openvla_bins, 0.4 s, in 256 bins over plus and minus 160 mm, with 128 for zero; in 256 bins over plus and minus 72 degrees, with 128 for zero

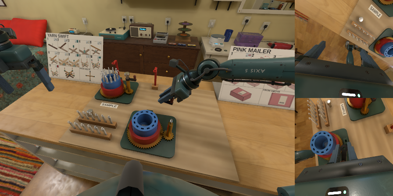R 62 0 521, -63 45 63, 25 -65 71, 22. L -363 -31 380, 0 73 68, 100 -7 7, 110. Base. Head -6 43. Camera 510, 0 -73 -68

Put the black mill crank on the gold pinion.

145 151 67 128 96 99 1 128 128 128 128 128 128 255 128 128 128 128 128
